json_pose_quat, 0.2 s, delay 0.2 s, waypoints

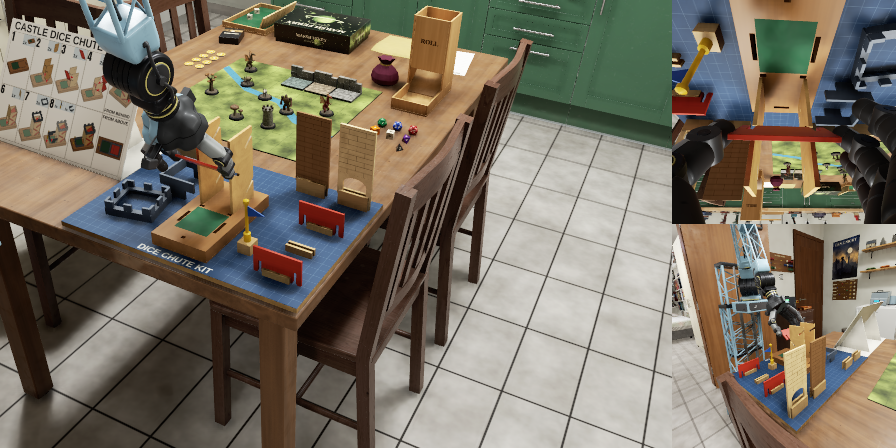R 590 -200 182, 52 -3 -85, 9 100 2, 98, tips 0 -61 175, 30 74 178, 0 60 180, -30 74 178. Base. Camera -423 -832 855, 78 27 -57, 35 -93 5
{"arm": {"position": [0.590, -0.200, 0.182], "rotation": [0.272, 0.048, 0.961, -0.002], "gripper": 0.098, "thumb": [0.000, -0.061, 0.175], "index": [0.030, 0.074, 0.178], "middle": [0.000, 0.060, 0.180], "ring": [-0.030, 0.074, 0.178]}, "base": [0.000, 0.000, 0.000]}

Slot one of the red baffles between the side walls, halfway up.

{"arm": {"position": [0.592, -0.200, 0.180], "rotation": [0.271, 0.048, 0.961, -0.002], "gripper": 0.084, "thumb": [0.000, -0.044, 0.175], "middle": [0.000, 0.038, 0.179]}}
